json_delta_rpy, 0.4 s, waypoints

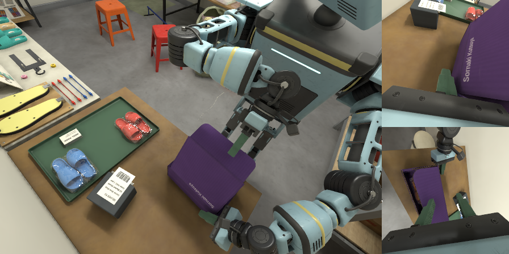R 474 24 1067, 58 1 -82, 82 2 58, 52. L 621 70 839, 8 -76 -65, -99 -10 0, 0. Base. Camera 776 40 1498, -50 -30 -81, -64 75 12

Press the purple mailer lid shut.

{"right": {"position": {"x": 3.7, "y": 9.2, "z": -24.1}, "rotation": {"roll": 0.1, "pitch": 0.0, "yaw": 0.1}}, "left": {"position": {"x": -5.3, "y": 1.3, "z": -0.3}, "rotation": {"roll": 0.0, "pitch": 0.0, "yaw": -3.5}}, "base": {"forward": 0.0, "left": -0.1, "turn_left": 0.0}}
